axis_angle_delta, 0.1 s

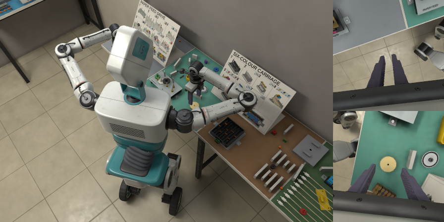R 349 -225 884, 1 0 -100, 92 -40 1, 69. L 470 260 938, 0 0 -100, -69 -72 0, 19. Base. Camera -596 -405 2150, 53 20 -82, 28 -96 -6

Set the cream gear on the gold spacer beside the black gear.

right position: -0.2 -0.3 -1.5; rotation: -0.73 0.68 -0.10 0.3
left position: 0.0 0.0 0.0; rotation: 0.71 0.08 0.70 0.1
base: 0.0 0.0 0.0
